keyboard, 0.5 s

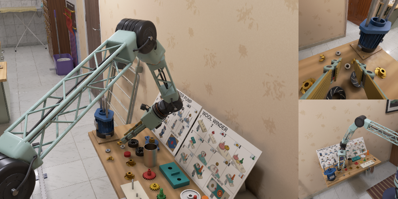R -116 836 1411, -69 70 17, 25 1 97, 45. Base. Camera 913, 0 40 92, 100 0 0

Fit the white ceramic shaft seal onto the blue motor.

> a18 f38 w5 i1
